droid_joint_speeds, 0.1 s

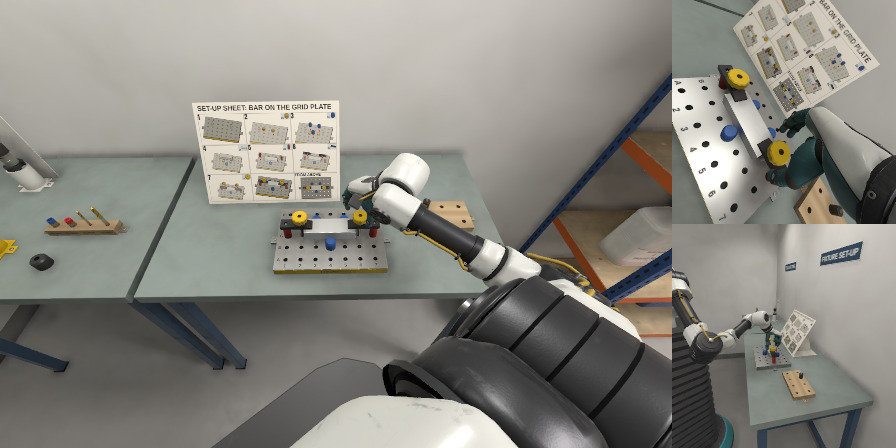R joints -8 50 120 34 -67 27, 422 -385 120, 1 1 -100, 100 -4 1, 61, tips 14 8 124, 24 85 125, 6 84 125, -10 41 59, -22 41 53. Torso joints 441. Base. Head -35 50. Camera 53 -50 679, 52 -37 -77, -58 -81 0

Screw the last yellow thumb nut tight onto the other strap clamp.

[0.52, -0.42, 0.39, -0.14, -0.95, -0.06, 0.31, 0.000, 0.000, 0.000, 0.000, 0.000, 0.000, 0.000, 0.000, 0.000, 0.000, 0.000, 0.000, 0.000, 0.000, 0.000, 0.000, 0.000, 0.000, 0.00, 0.00, 0.00]
